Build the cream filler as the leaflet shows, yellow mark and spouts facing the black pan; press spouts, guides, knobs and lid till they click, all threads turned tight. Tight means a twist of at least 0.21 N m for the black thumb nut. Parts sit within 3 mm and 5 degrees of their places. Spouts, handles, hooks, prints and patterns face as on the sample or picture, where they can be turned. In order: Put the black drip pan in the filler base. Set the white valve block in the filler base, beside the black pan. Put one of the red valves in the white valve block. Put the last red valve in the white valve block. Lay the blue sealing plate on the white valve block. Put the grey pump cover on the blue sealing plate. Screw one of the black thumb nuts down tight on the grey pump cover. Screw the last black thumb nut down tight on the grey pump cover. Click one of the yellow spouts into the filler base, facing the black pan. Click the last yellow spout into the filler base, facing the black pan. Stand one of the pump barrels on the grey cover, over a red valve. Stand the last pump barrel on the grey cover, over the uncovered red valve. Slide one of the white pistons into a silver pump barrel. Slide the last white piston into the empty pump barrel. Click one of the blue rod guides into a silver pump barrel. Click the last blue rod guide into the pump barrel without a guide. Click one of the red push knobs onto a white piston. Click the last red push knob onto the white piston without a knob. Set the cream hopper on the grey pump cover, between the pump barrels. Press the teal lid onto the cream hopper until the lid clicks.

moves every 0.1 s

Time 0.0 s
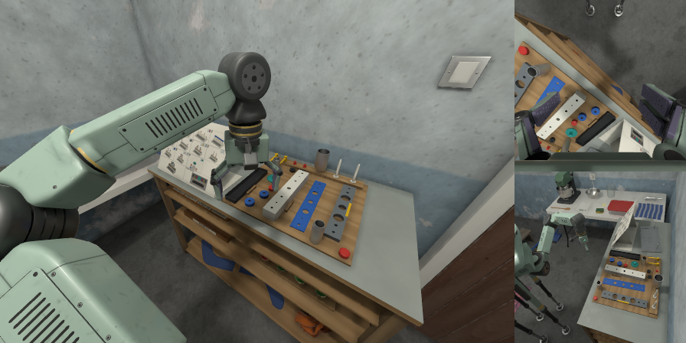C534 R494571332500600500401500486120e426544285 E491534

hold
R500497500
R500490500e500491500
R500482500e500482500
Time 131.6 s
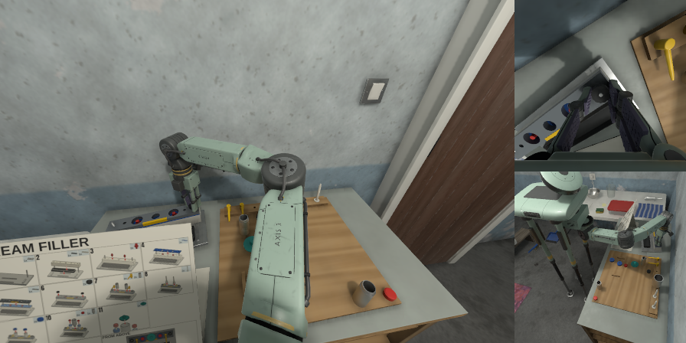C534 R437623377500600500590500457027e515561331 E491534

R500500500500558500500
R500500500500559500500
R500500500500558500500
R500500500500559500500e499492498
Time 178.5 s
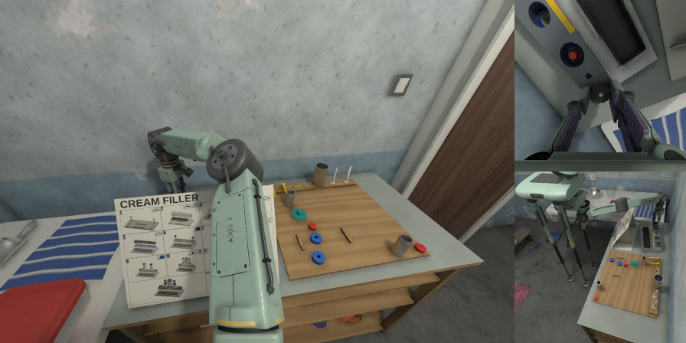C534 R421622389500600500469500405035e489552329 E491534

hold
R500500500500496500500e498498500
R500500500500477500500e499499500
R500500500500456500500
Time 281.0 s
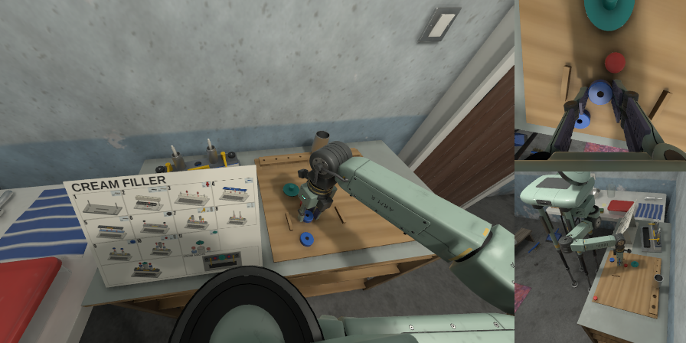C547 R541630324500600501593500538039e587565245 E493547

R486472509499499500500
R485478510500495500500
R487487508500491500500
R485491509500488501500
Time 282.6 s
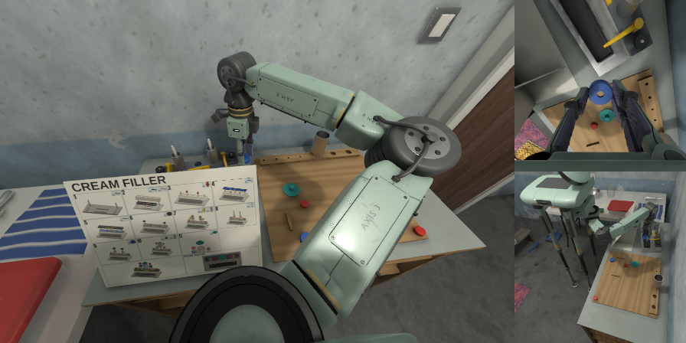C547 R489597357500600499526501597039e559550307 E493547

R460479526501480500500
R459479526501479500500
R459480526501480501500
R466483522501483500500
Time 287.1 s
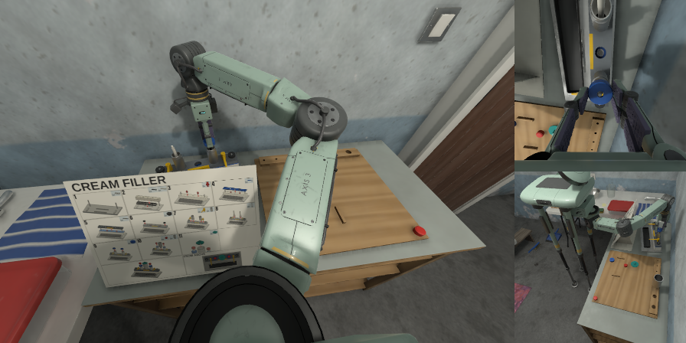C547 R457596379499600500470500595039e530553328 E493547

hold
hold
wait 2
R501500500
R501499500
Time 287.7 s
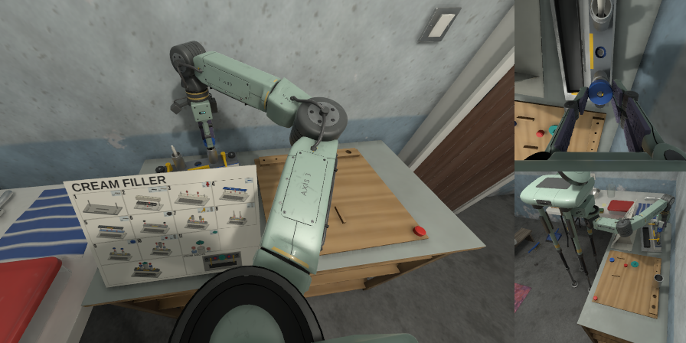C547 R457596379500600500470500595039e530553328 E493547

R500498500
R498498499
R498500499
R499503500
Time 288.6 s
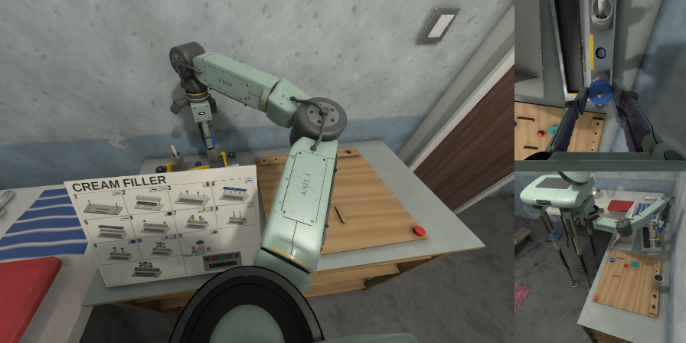C547 R457597379499600500470499595039e529553328 E493547

R499501500
R499501500
hold
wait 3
R499500500
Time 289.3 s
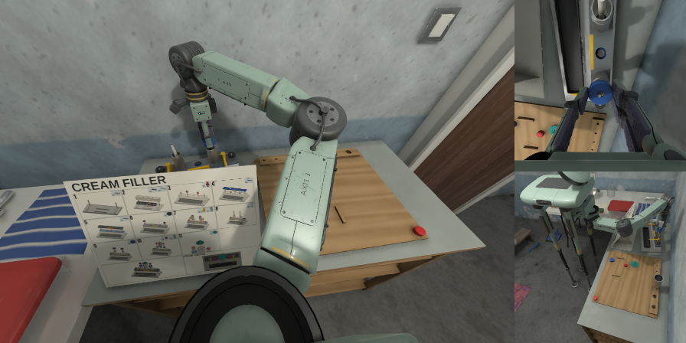C547 R456596379500600500470500595039e529553328 E493547

R499498500
R500498499
hold
R500502499
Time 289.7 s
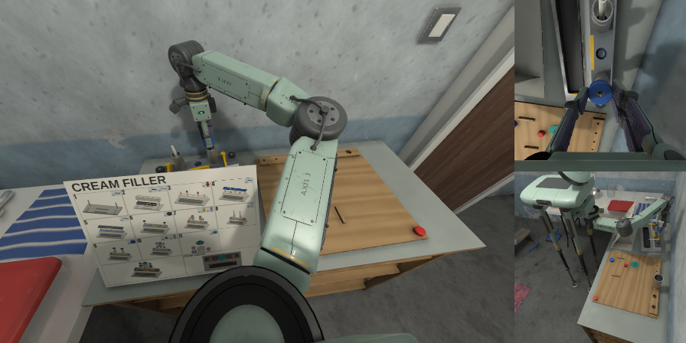C547 R456596378500600500470500595039e529553328 E493547

R500504500
R500505500
R501506501
R501508501
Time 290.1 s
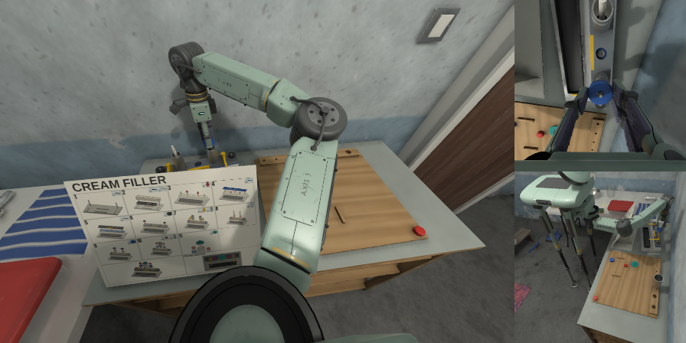C547 R456597378499600501470499595039e530553328 E493547

R501510501
R499501500
hold
hold
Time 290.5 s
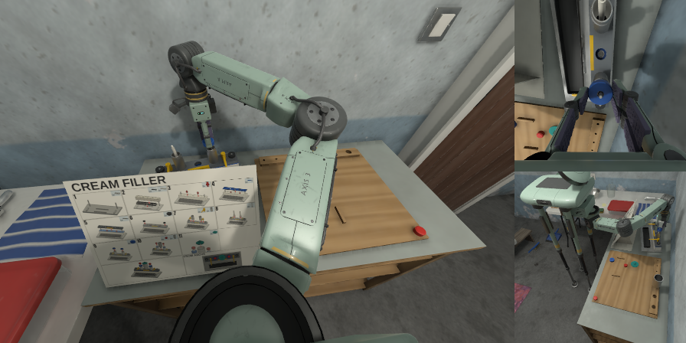C547 R456596378500600500470500595039e529553327 E493547

hold
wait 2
R500501499
R500500499
R500499500
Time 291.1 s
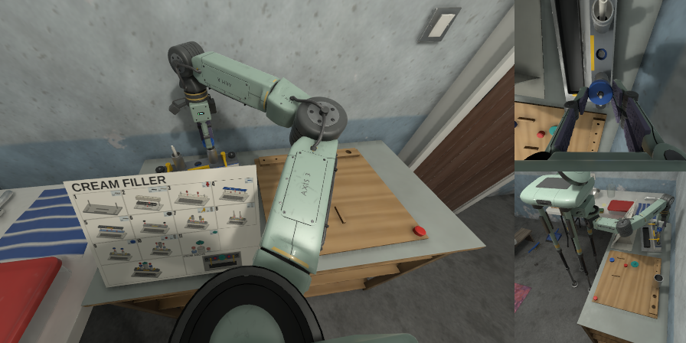C547 R456596378500600500470500595039e529553328 E493547

hold
hold
R501502500
R501504500
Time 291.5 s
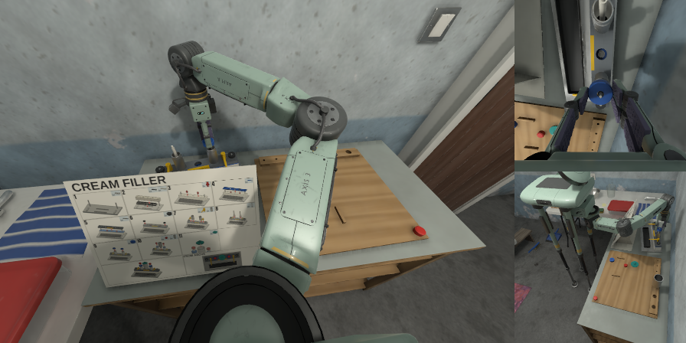C547 R456596378500600500470500595039e530553328 E493547

R500505500
R500507500
R501509501
R500501500
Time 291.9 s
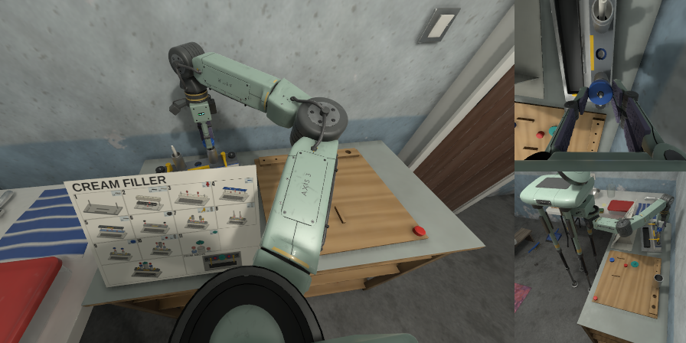C547 R456597378499600501470499595039e530553328 E493547

hold
hold
hold
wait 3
R500500499
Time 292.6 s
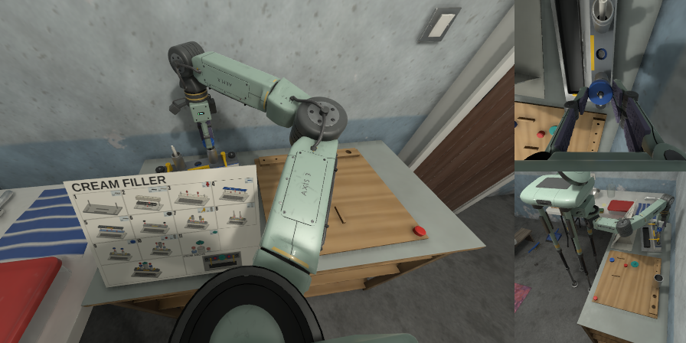C547 R456596378500600500470500595039e529553328 E493547

R500499499
hold
hold
R499501500
R499503500
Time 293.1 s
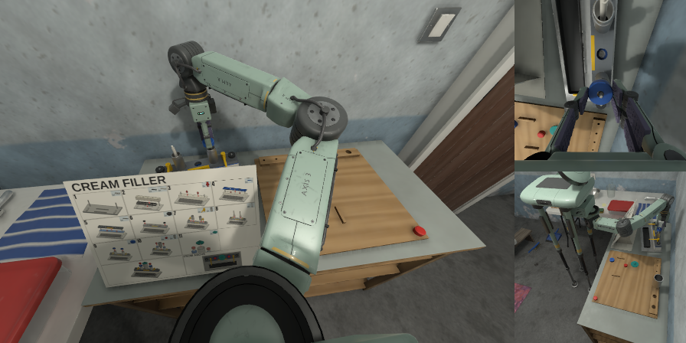C547 R456596378500600500470500595039e530553328 E493547

R500505500
R501506500
R501508501
R501510501
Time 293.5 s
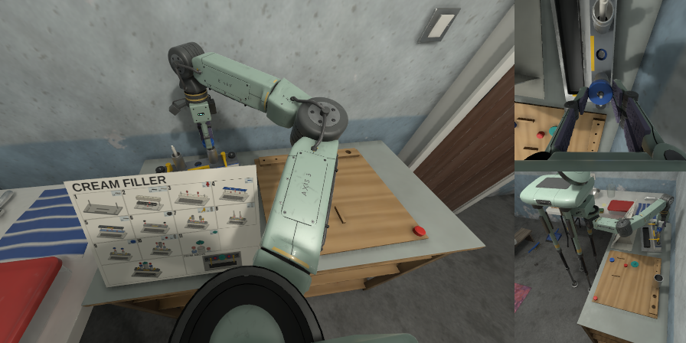C547 R456597378499600501470499595039e530553328 E493547

R500501500
hold
hold
R500501499
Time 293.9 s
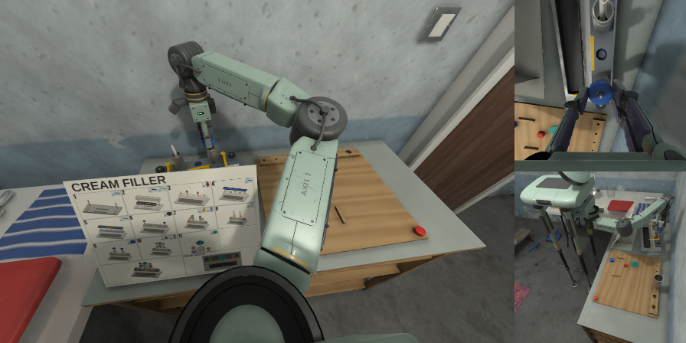C547 R456596378500600500470500595039e529553328 E493547

hold
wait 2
R500499499
R500498500
R501498501500501499500
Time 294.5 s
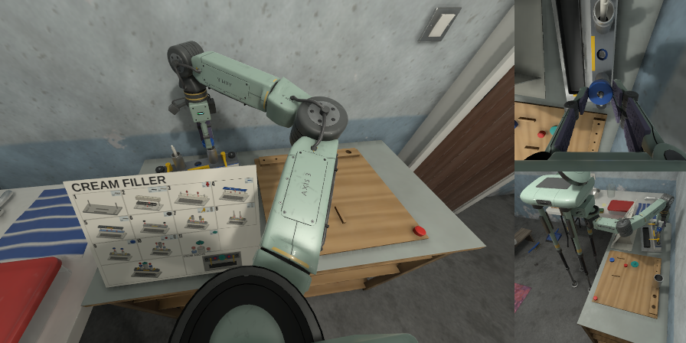C547 R456596377500600500470500595039e530553327 E493547

R502500501
R501503500
R500505500
R500505501
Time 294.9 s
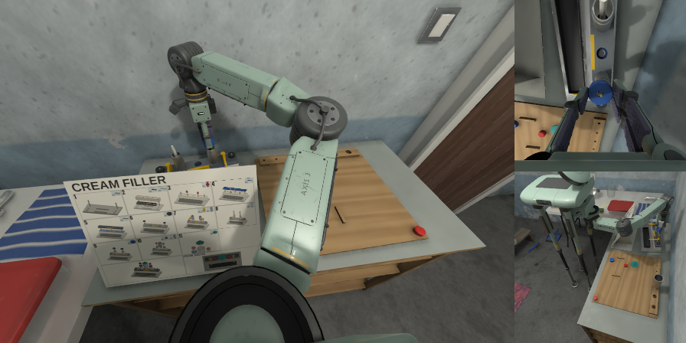C547 R456596378500600500471500596039e529553328 E493547

R501507501
R501509502499500500500
R500501500500500500500
R499501499
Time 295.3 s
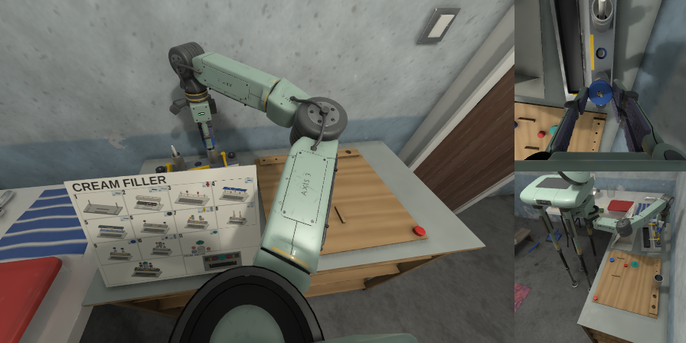C547 R456596378500600501471499596039e530553328 E493547

hold
R500501499499500500500
hold
hold
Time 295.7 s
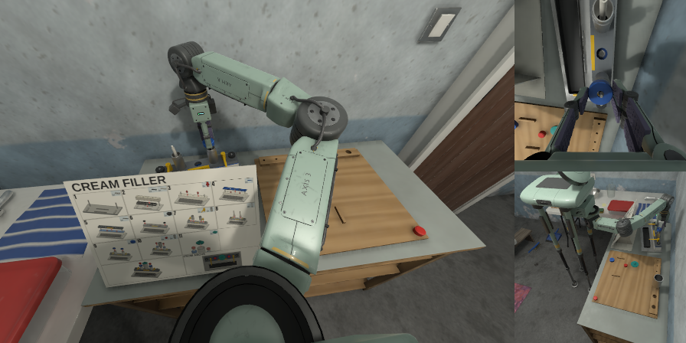C547 R456596378500600500471500596039e530553328 E493547

hold
R500500499
R500499499
R500499500
hold
R500502500
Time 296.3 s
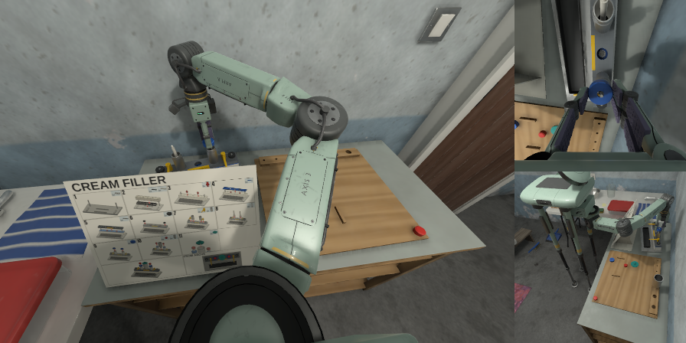C547 R456596377500600500471500596039e530553327 E493547

R500504500
R500505501
R500507501
R501509501
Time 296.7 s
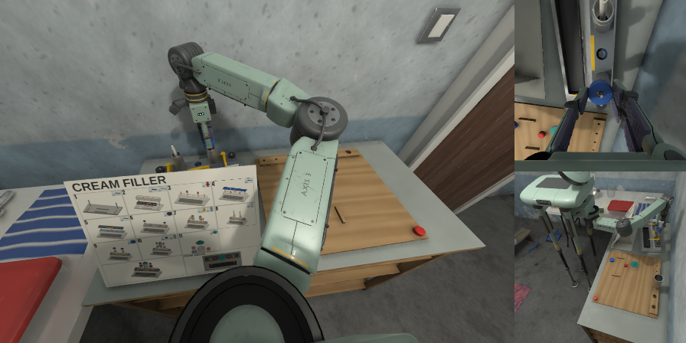C547 R456597378500600501471499596039e530553328 E493547

R500501500
hold
hold
R500501499
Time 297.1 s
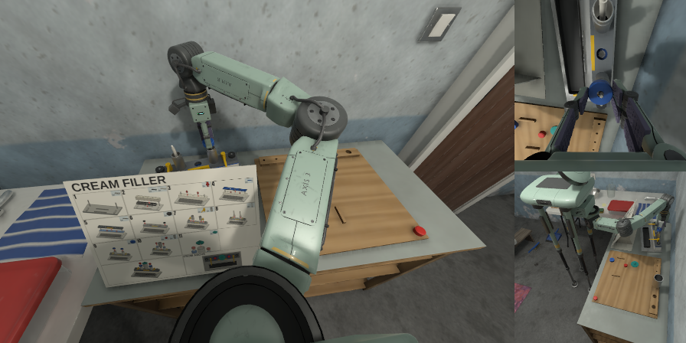C547 R456596378500600500471500596039e529553328 E493547

hold
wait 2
R499501499
R499500499
R500499500
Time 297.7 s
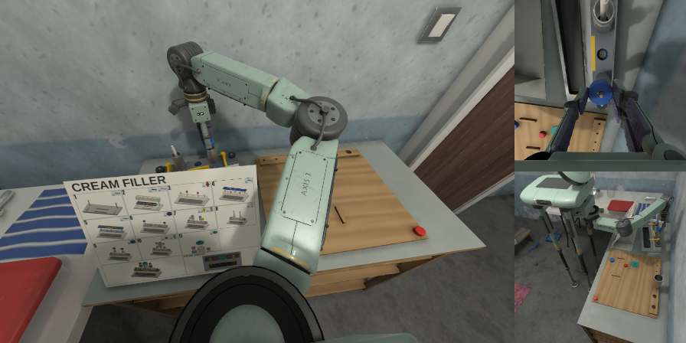C547 R456596377500600500471500596039e529553327 E493547

R501500501
R501501501
R501503501
R500504501
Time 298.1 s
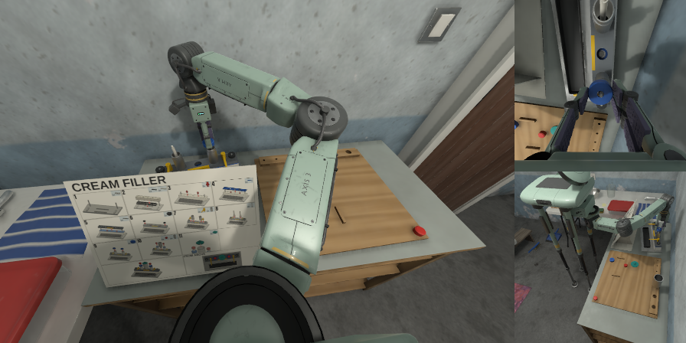C547 R456596378500600500471500596039e530553328 E493547

R500506501
R500500500
hold
hold
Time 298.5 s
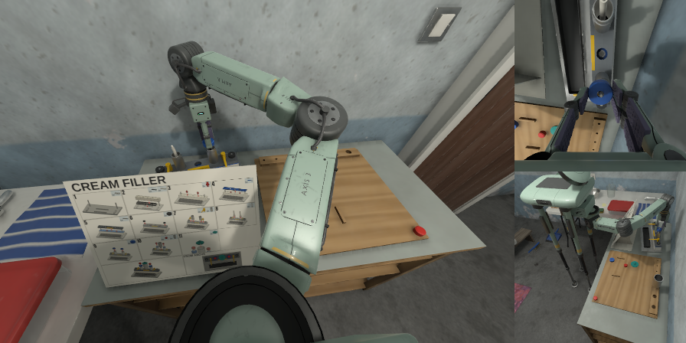C547 R456596378500600500471500596039e530553327 E493547

hold
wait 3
R500499500500499500500
R500499501
R500499502
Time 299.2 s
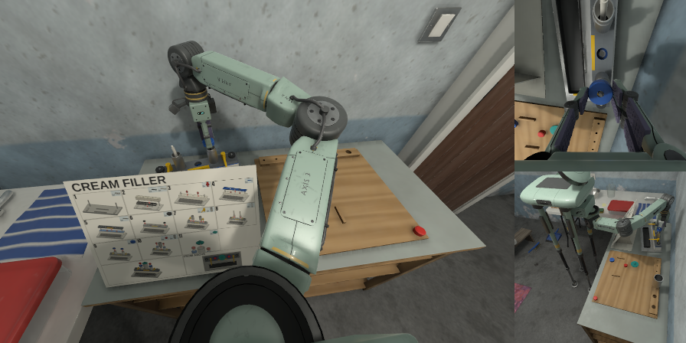C547 R456596378500600500470500595039e529553327 E493547

R500501502
R500502501
R500503500
R500504500
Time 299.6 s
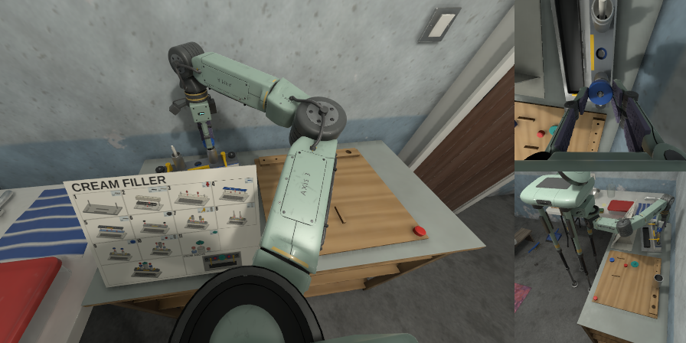C547 R456597378500600500470500595039e529553328 E493547

R500504500
hold
hold
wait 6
R501502502
